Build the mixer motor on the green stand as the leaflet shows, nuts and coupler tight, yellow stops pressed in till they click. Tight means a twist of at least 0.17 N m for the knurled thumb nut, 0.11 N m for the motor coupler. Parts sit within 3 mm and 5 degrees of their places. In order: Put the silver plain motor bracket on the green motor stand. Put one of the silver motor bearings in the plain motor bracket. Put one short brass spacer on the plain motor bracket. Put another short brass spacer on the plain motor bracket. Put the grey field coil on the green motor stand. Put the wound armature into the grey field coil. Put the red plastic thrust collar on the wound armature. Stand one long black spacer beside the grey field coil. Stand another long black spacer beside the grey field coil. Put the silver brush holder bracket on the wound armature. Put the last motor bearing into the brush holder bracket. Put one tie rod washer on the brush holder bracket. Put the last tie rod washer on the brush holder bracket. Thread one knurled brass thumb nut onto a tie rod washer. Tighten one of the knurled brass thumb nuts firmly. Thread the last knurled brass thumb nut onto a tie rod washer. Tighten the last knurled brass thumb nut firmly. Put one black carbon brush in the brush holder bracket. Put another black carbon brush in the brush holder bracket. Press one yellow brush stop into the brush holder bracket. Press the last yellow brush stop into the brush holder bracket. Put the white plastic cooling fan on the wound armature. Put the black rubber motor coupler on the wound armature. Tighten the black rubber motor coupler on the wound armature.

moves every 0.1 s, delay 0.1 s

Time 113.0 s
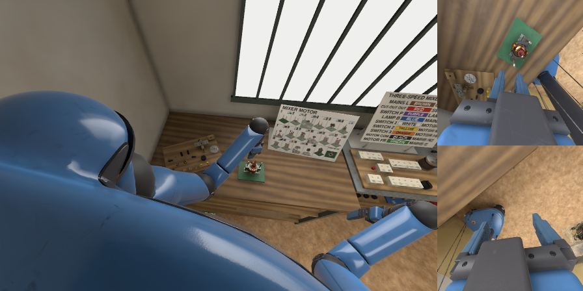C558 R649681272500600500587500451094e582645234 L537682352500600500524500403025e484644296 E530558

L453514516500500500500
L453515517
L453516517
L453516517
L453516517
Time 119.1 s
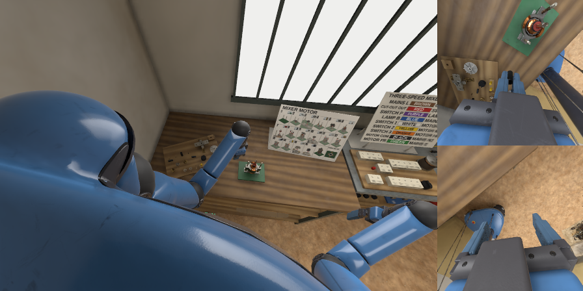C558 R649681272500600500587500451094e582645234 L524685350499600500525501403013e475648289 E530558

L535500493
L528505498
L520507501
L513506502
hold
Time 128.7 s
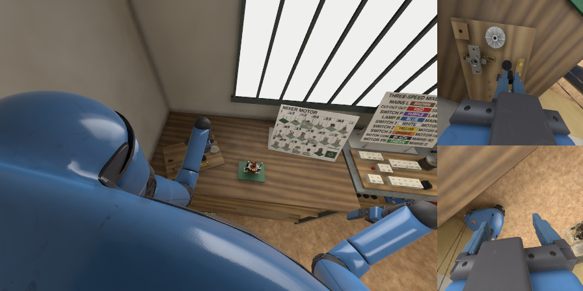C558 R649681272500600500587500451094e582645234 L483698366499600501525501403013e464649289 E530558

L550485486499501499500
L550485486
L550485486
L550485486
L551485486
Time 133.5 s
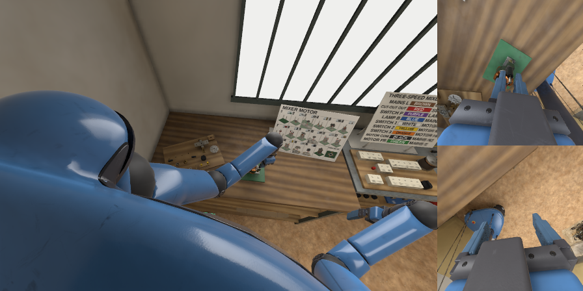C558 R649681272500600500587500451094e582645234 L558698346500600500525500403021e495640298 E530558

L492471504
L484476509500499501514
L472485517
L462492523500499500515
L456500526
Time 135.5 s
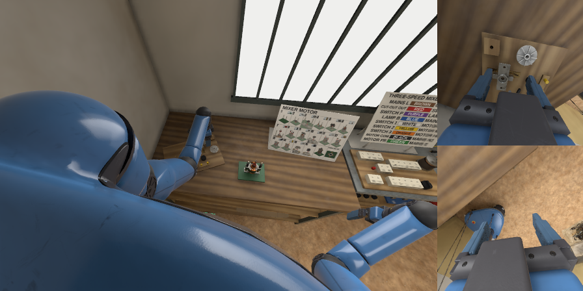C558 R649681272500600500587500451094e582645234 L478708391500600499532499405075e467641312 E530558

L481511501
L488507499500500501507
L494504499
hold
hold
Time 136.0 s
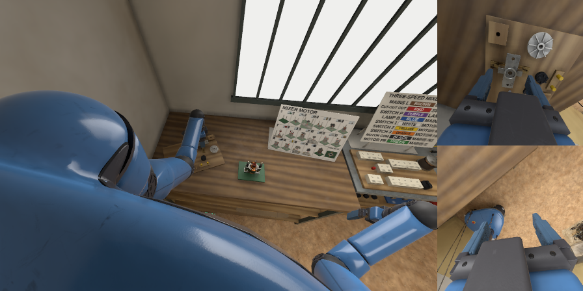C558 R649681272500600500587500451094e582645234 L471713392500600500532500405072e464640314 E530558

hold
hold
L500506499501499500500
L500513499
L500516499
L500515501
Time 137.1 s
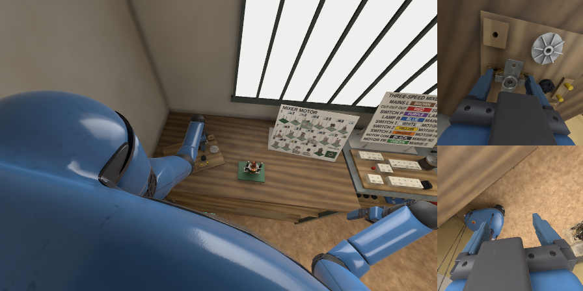C558 R649681272500600500587500451094e582645234 L471721392500600500533500406072e464639315 E530558

L500500499500500500460
L500500499500500500460
L500500500500500500460
hold
L499500500500500500460
L499500500500500500490
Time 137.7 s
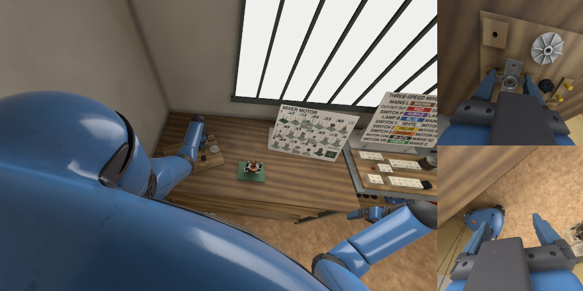C558 R649681272500600500587500451094e582645234 L471721392500600500533500406059e464640315 E530558

L500498500500500500490
L500491500500500500490
L500484500
L500483500
L500484500
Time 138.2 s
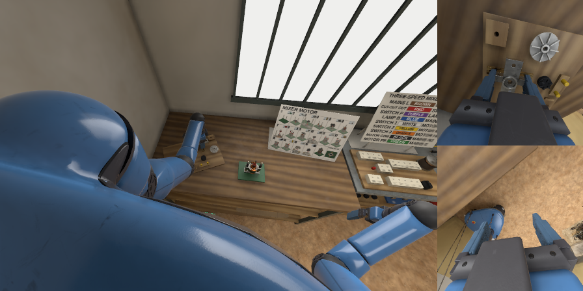C558 R649681271500600500587500451094e582645234 L471717391500600500533500406059e464640314 E530558

L500490500
hold
hold
L508494500500501500500
L518488499500503500500
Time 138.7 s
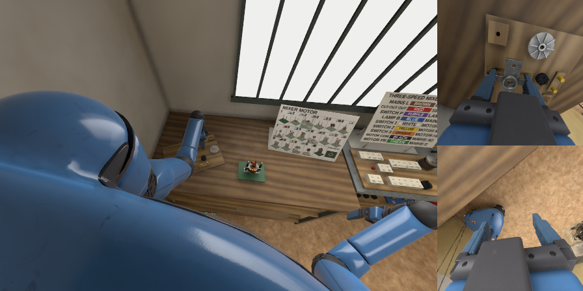C558 R649681272500600500587500451094e582645234 L471714392500600500533500406059e464641313 E530558

L530483492500505500500
L539480484500506500500
L543480476500507500500
L543480472500507500500
L542481470499507500500
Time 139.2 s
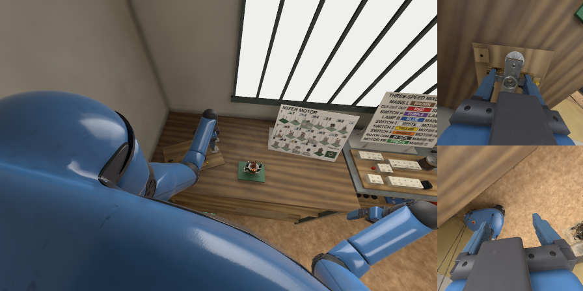C558 R649681272500600500587500451094e582645234 L490704384499600501523501403059e469643308 E530558

L541481469499507499500
L541481468499508499500
L541481467500508500500
L541481468500507500500
L541481468499507500500
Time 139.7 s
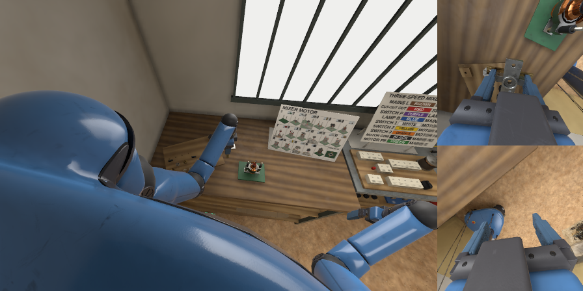C558 R649681272500600500587500451094e582645234 L513694367500600501509501400059e475646298 E530558

L542482469499507500500
L543483470499507499500
L543487473500507499500
L541492476500507500500
L537500483499506500500
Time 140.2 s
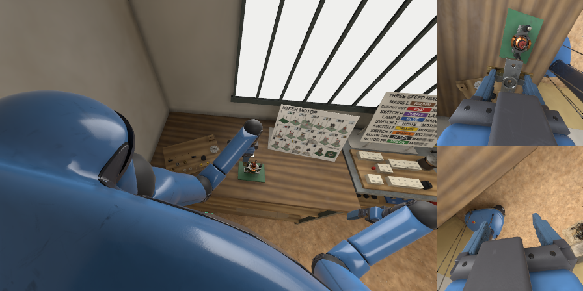C558 R649681272500600500587500451094e582645234 L537685351500600501495501400059e482645295 E530558

L531506490499504499500
L521509495
L513508498
L507504499
hold
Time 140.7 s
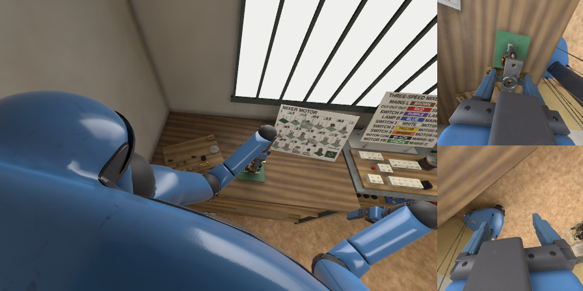C558 R649681272500600500587500451094e582645234 L549689347500600500490500400059e489643296 E530558

hold
hold
hold
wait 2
L499504500
L499508500501500501500
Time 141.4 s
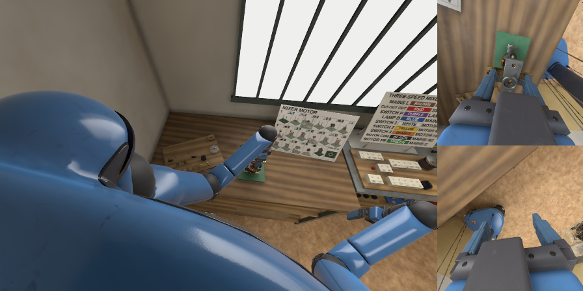C558 R649681272500600500587500451094e582645234 L550689347500600500491500400059e490643296 E530558

L499509500
L500507500
L500505500
L500504500
hold
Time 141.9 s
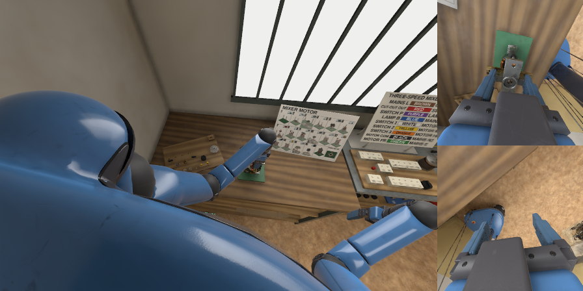C558 R649681272500600500587500451094e582645234 L550694347499600500491500400059e489643295 E530558

hold
hold
hold
L500504500
L500508500
L500508500
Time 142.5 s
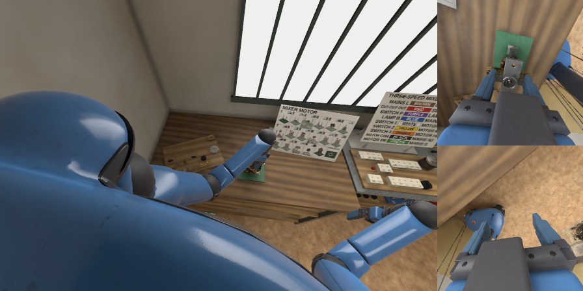C558 R649681272500600500587500451094e582645234 L550695347499600500491500400059e489643295 E530558

L500506500
hold
hold
hold
L499505499
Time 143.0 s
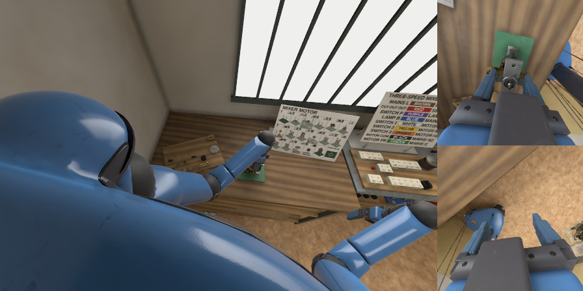C558 R649681272500600500587500451094e582645234 L550698347499600501491500400059e489643295 E530558

L499510499
L500510500
L500508500500500500514
L500505500500500499510
hold
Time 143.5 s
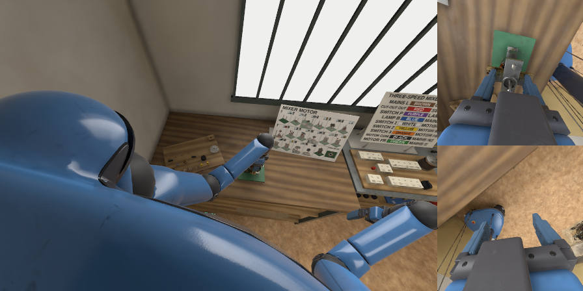C558 R649681272500600500587500451094e582645234 L550702347499600500491500400059e489643295 E530558

L500500500500500500500
hold
hold
hold
hold
L490493501
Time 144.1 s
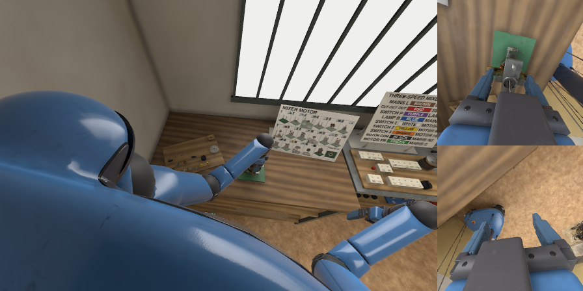C558 R649681272500600500587500451094e582645234 L550702347500600500490500400069e489643295 E530558

L480486502500500500497
L472483503500500500507
L465482504500500500494
L456488504500499500500
L448495505500499500487
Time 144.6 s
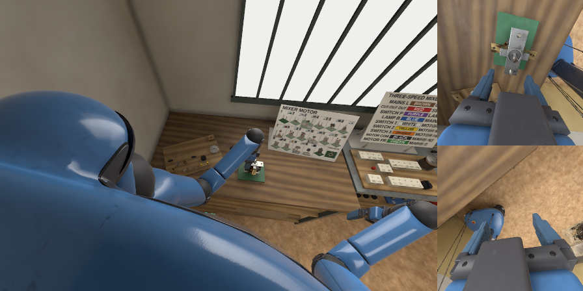C558 R649681272500600500587500451094e582645234 L536695349500600501491501400066e482646292 E530558

L445501506500499501500
L445505506500498501493
L446507506
L446508506500499500494
L445509506500499501500
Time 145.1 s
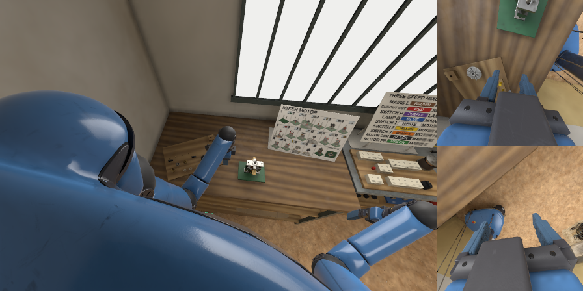C558 R649681272500600500587500451094e582645234 L506696352500600501493501400041e468650283 E530558

L446509506500498501493
L446509507
L446509507500499501500
L446510506500499501500
L446512505
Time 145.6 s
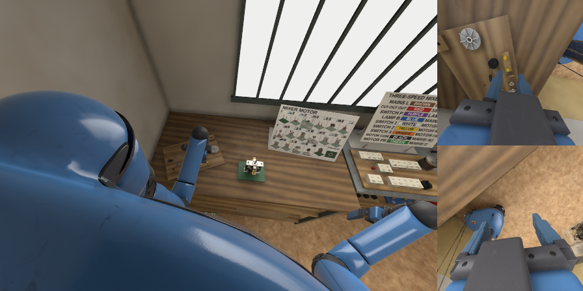C558 R649681272500600500587500451094e582645234 L476701355500600500496500400033e462651277 E530558

L446514506500498500500
L447516505500498501503
L451518504
L456519503500499501500
L463518503500499500496
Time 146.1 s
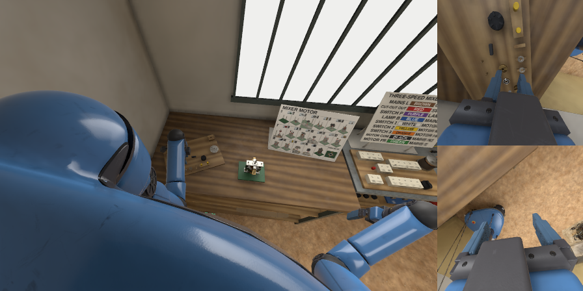C558 R649681272500600500587500451094e582645234 L446711356500600500498500400036e459651278 E530558

L471516502501499501500
L480512502501499501500
L487509501
L493505500
hold
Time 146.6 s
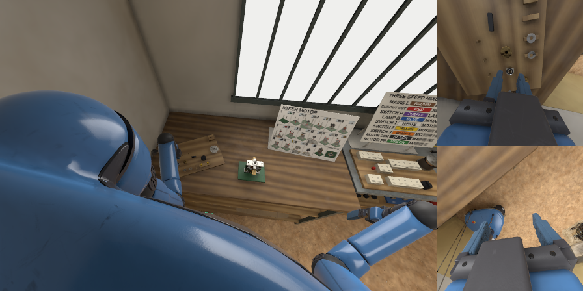C558 R649681272500600500587500451094e582645234 L436717357500600500500500400032e457651280 E530558

hold
hold
hold
L499506500
L499513500
L499515500
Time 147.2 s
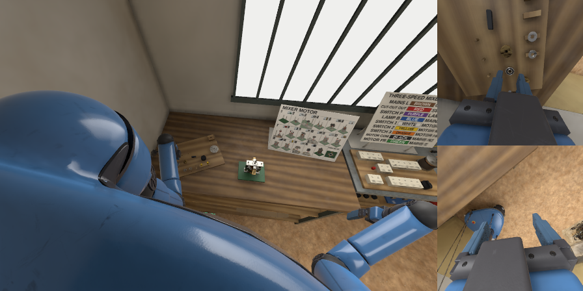C558 R649681272500600500587500451094e582645234 L435719357500600500500500400032e457651280 E530558

L499515500
L500512500
L500508500
L500504500
hold
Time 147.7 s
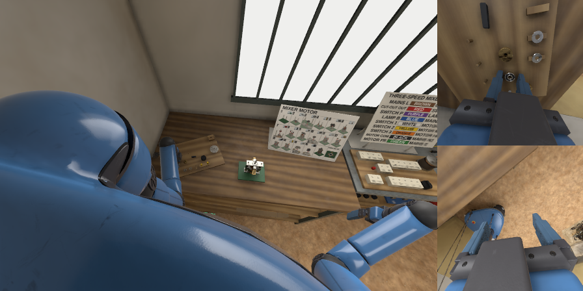C558 R649681272500600500587500451094e582645234 L435725357500600500500500400032e457651281 E530558

hold
L500500500500500500468
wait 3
L500499500
hold
L500498500
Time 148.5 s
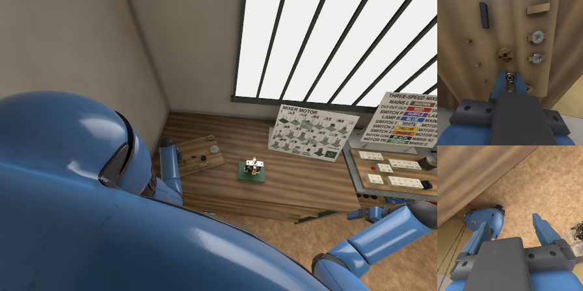C558 R649681272500600500587500451094e582645234 L435725357500600500500500400020e457651282 E530558

L500492500
L500484500
L500482500
L500486499
L500492499
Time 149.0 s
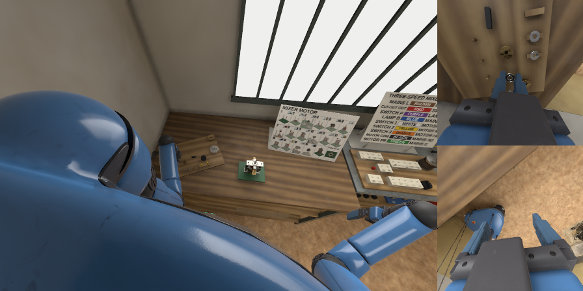C558 R649681272500600500587500451094e582645234 L435720357500600500500500400020e457651281 E530558

hold
hold
hold
L508495500
L518488500
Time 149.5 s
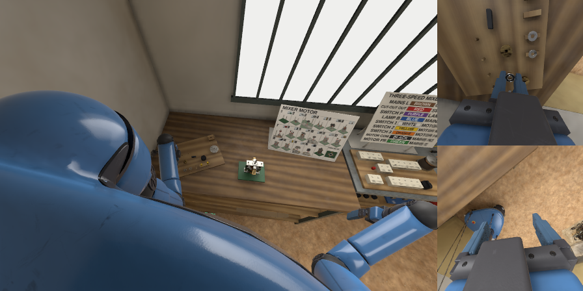C558 R649681272500600500587500451094e582645234 L436718357500600500500500400020e457651280 E530558

L531481498
L541477497499499500500
L547477497
L550478496500499500500
L551480495500499499500
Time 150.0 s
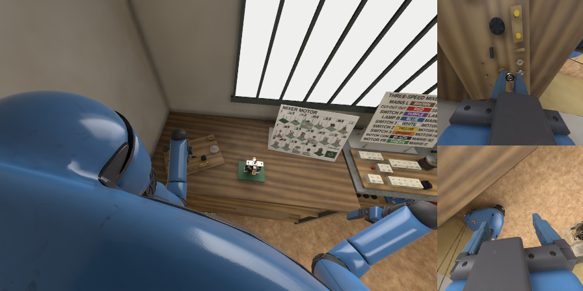C558 R649681272500600500587500451094e582645234 L456707356499600500501500400020e460651277 E530558

L551481494500499499500
L551482494500499499500
L552483494500499499500
L553483493499499499500
L553483493499498499500
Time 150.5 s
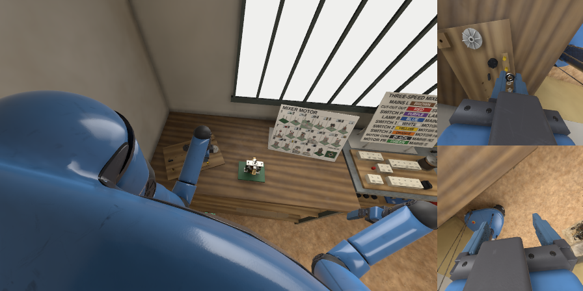C558 R649681272500600500587500451094e582645234 L484697353499600500503500400020e462651277 E530558

L553483493
L553483493500499499500
L553484493
L553484494500499499500
L553485494501499499500
